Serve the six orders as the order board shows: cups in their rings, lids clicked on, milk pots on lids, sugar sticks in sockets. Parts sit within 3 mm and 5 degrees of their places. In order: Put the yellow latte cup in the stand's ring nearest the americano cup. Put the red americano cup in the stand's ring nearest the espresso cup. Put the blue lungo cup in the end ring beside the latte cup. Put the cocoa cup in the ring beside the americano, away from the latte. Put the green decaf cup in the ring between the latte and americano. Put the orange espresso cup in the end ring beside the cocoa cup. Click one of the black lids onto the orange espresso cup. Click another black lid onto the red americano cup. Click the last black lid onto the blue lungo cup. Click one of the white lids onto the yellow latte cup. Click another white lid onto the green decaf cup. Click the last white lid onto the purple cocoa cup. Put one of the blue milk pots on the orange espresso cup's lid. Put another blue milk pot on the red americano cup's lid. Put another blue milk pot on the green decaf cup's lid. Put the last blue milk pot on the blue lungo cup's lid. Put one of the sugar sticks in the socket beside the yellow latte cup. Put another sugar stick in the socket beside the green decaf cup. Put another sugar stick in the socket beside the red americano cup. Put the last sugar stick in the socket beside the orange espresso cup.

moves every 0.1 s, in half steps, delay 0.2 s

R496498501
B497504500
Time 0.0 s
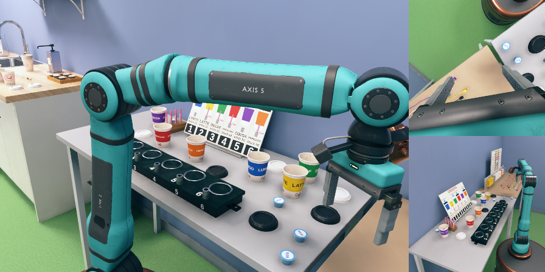C521 R566586372500600500461500592110

B488514500
B477527500
R492492503 B471534500
B471534500
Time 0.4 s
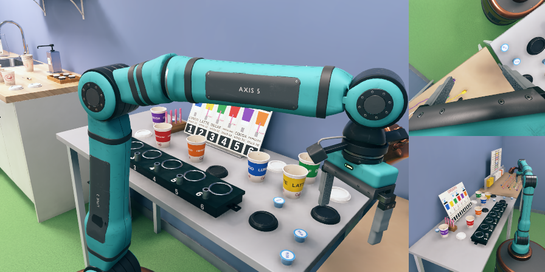C521 R563586374499600500461500592110

B478526500
B489514500
hold
hold
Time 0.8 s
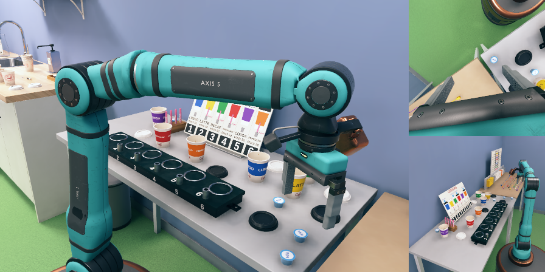C521 R547585382500600500461500592110

hold
R492494503
hold
hold
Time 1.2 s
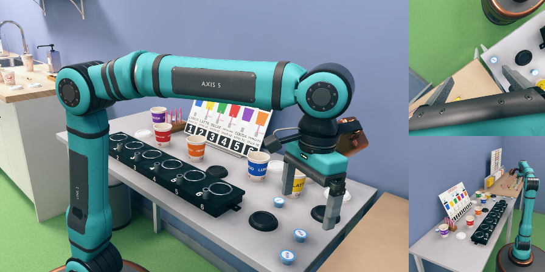C521 R548586382500600500461500592110

hold
R501500521500498500500
R507506542500496500500
R517514577500490500500
R523520604500488500500
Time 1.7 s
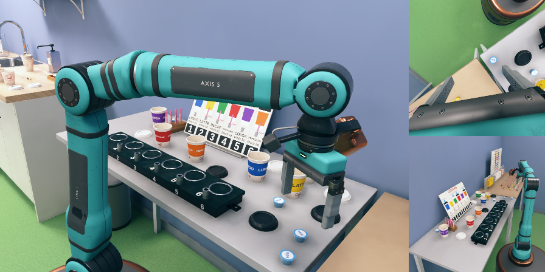C521 R548586383500600500461500592110

R530524625500486500500
R530526636499484498500
R531526638501484497500
R531526640501484497500
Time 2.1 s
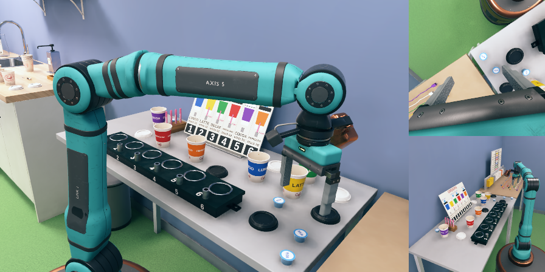C521 R552589399499600500455500589110

R531526640502484499500
R533526639502484499500
R533528639502482499500
R531528640502484499500
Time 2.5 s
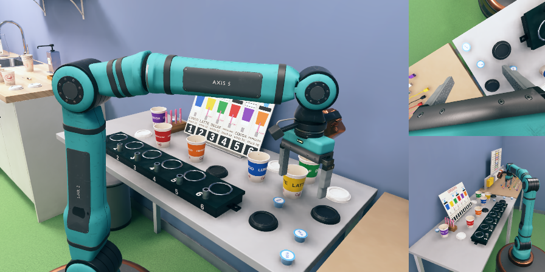C521 R558594420500600499447501585110

R532528642502484499500
R532526642502484499500
R534526641502484499500
R533526639502484499500
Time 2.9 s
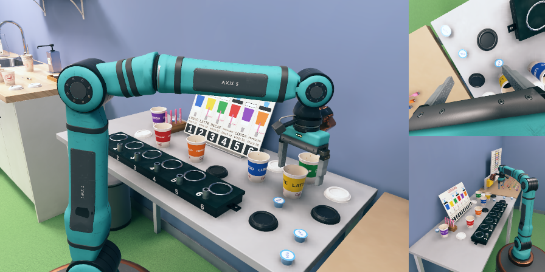C521 R563599442500600499440500580110

R533528639502482499500
R532528637502484499500
R528526624502486499500
R522528603502488499500
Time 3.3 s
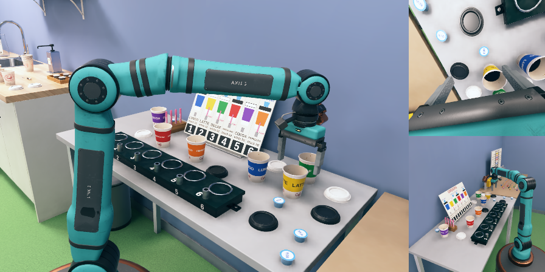C521 R569603463500600499433500574110

R514528567
R507528536
R503522514
hold
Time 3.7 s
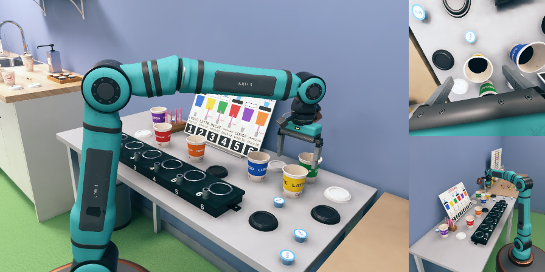C521 R572608479500600500429500570110

hold
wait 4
R496494499
hold
hold
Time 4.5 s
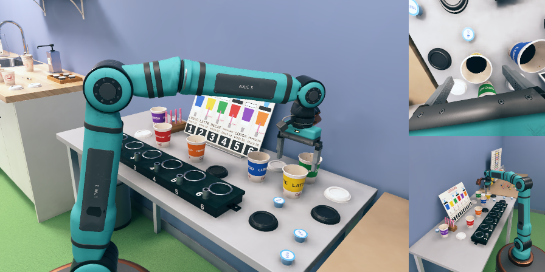C521 R573611480500600500428500570110

hold
hold
R498524501
R499550498
R499574498
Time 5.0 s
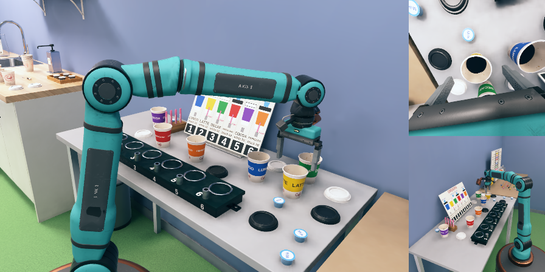C521 R572610479500600500428500570110

R499576498
R497558499
R497536499
hold
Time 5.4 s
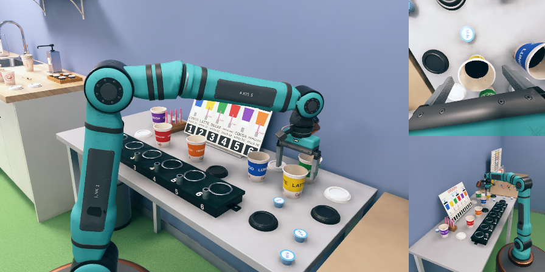C521 R573619479500600500428500570110

R498504501
hold
R498498501498500501460
R498498501498500501460
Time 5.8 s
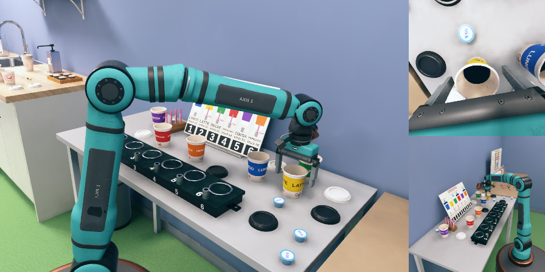C521 R573624479500600500428500570110

R498498501500500500467
hold
R496494501
R496476501
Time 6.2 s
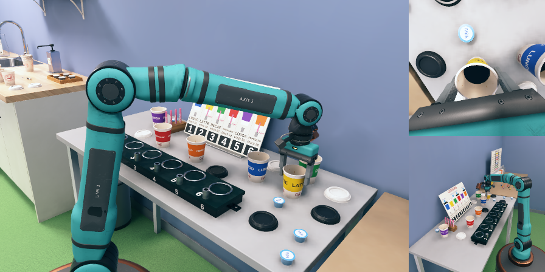C521 R573624479500600500428500570076

R494450502
R485412505
R472384512499500498495
R453370523
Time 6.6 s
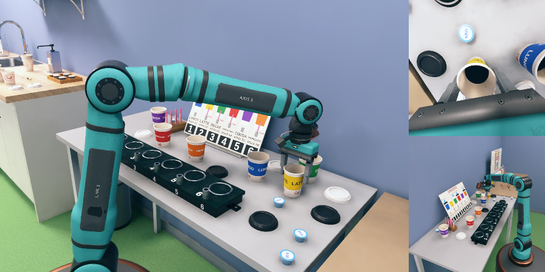C521 R572622479500600500428500570070

R431372533
R407396544
R387422553
R373456561
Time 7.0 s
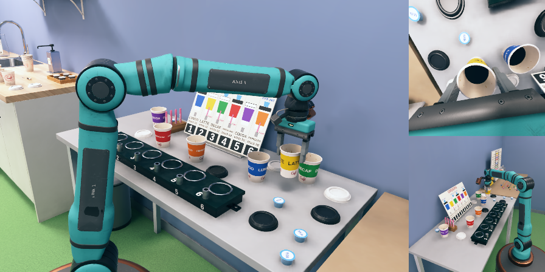C521 R567604482501600500428501570070

R364478566
R361490567501500502500
R359496568
R359498568
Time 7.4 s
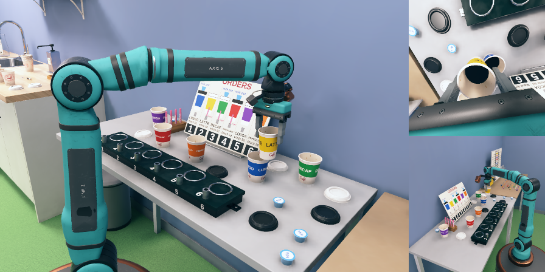C521 R549595491501600499428501570069

R359498568
R358498566
R358498566
R360498565
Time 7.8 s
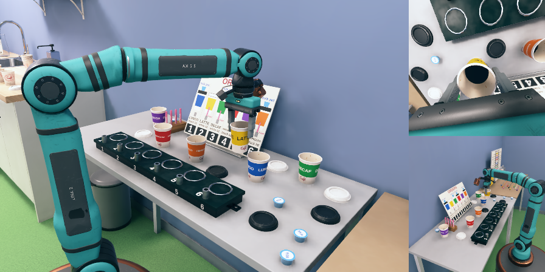C521 R527594502500600499428501570069

R361500567
R361500567
R359498568
R359500568
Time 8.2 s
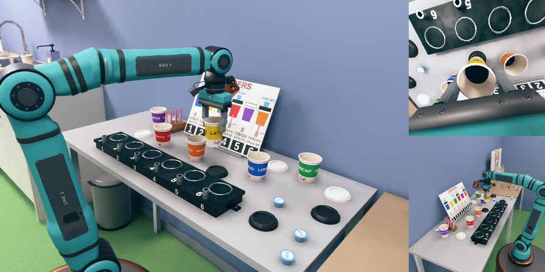C521 R505594512501600499428501570069

R359500568
R359506568
R358510566
R359514568
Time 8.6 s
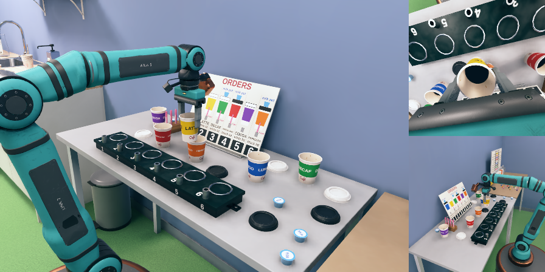C521 R484594523501600499428501570069

R360518565
R361520567
R361520567
R359520568
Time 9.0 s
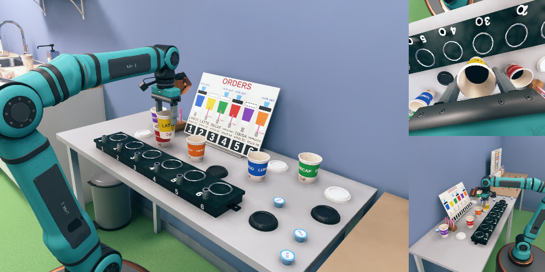C521 R462597534501600499428501570069

R362522567
R384534555
R411546541
R445550524
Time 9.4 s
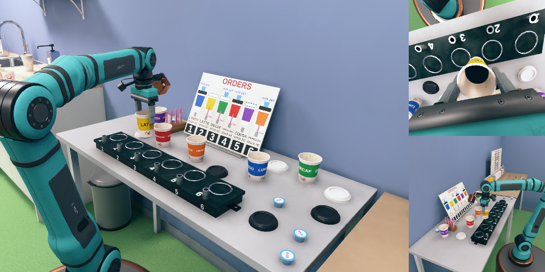C521 R441600544501600499428501570069

R471542513
R489528504
hold
hold
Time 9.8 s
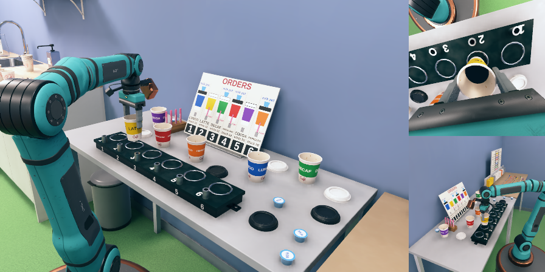C521 R430607550500600499428501570069

hold
hold
hold
hold
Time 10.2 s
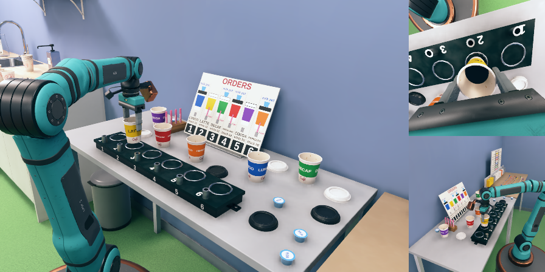C521 R429609550500600500428500570069

hold
R499500498
hold
hold
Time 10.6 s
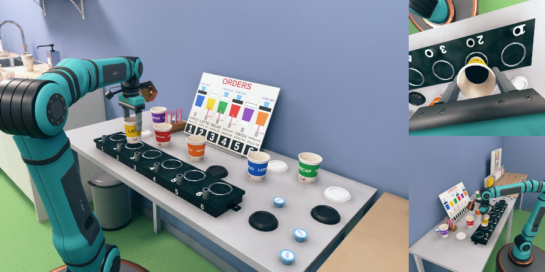C521 R429609550500600500428500570069

hold
R499506496
R499516496
R499524496
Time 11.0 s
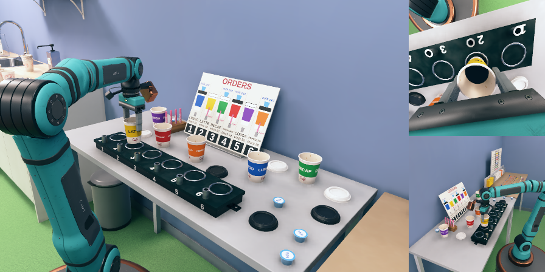C521 R430609550500600500428500570069

R499524498
R497518499
R497512499
hold
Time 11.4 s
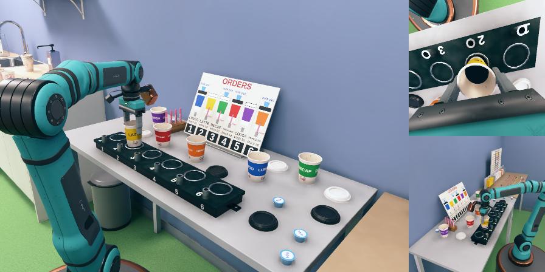C521 R430613550500600500428500570069

hold
hold
R499500498500500500531
hold
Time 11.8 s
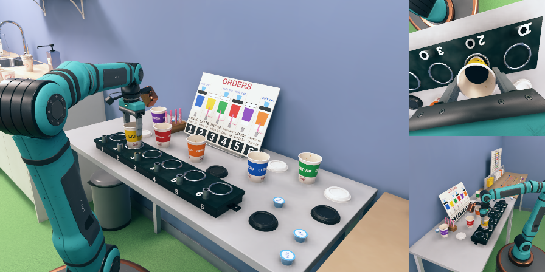C521 R429614549500600500428500570069

hold
hold
R497496499
R497480499
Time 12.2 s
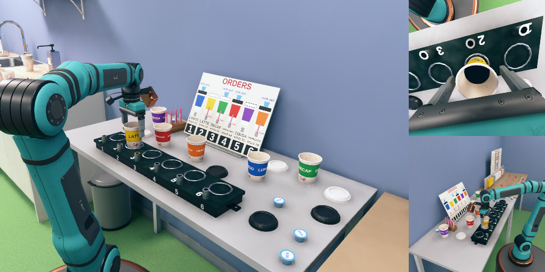C521 R430614549500600500428500570100

R497460499
R501428502
R507408508
R532416529
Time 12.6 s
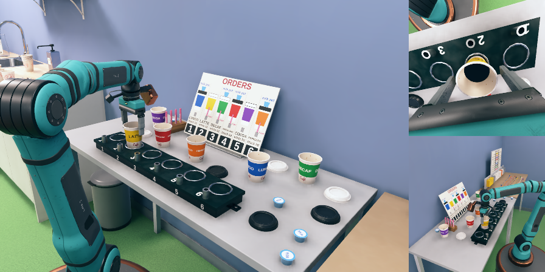C521 R429611549500600500428500570100

R558442554500500500508
R578480574
R588508585
R591528586
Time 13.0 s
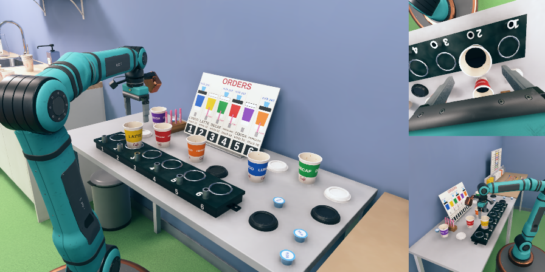C521 R435599554500600500428500570108

R587538583
R577540572
R563540558
R541536536
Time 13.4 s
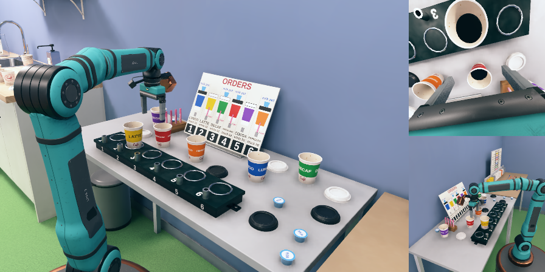C521 R449604568499600499428500570108

R521532518
R506522504
hold
R499502498
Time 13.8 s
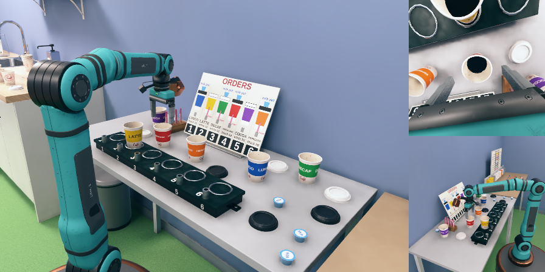C521 R455610574500600499428500570108

hold
hold
R499524498
R499548498
R499570498
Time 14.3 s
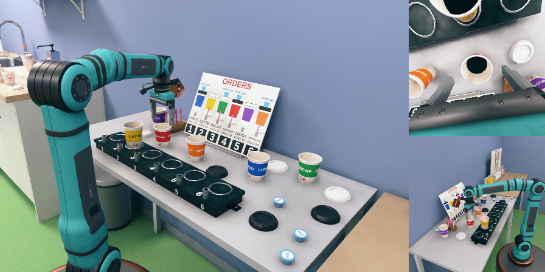C521 R456611574500600500428500570108

R499574496
R499556496
R499534496
hold
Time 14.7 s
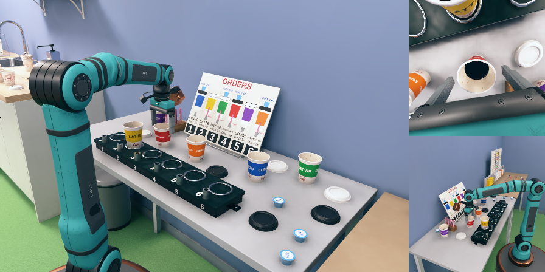C521 R456621574500600499428500570108

R499504498
hold
R499498498502500499460
R499498498500500500460
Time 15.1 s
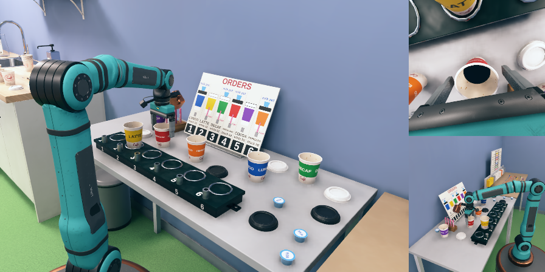C521 R456624574500600500428500570108

R499498498500500500460
R499498498500500500480
hold
hold
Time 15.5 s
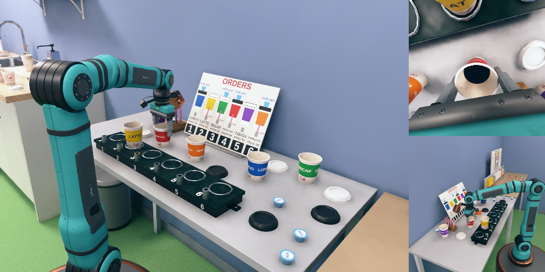C521 R456624574500600500428500570076

R497498499500500500492
hold
R497496499
R499478496
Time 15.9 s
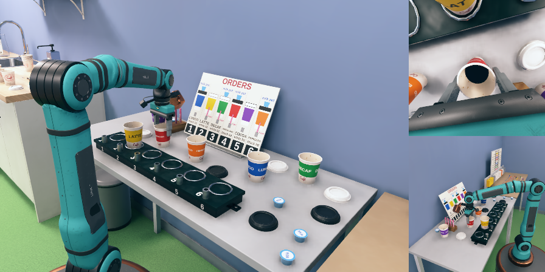C521 R456624574500600500428500570070

R499456496
R501420491502500499507
R503394480
R511394447
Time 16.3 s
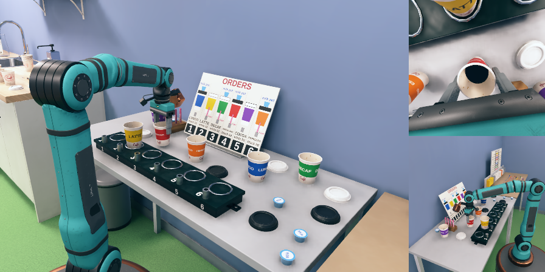C521 R456621574500600500428500570069

R519408412
R526428384
R530438370
R531444368
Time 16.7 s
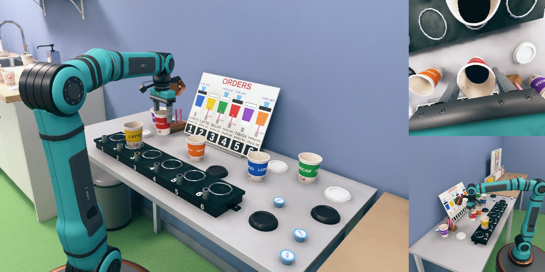C521 R458606566500600500428500570069

R530448366
R531456363
R531468361
R532486359
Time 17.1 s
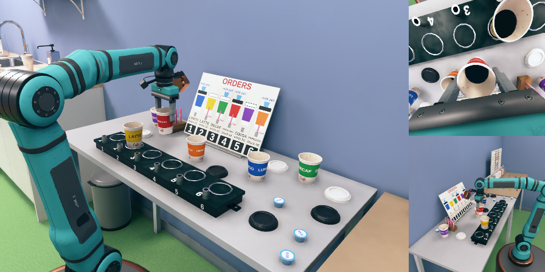C521 R462597546500600501428499570070

R532502359
R532520359
R530532370
R522552403
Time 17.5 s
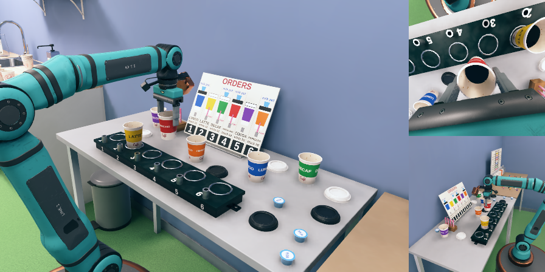C521 R468595524500600501428499570070

R512566440
R505564473
R501552491
R499532498
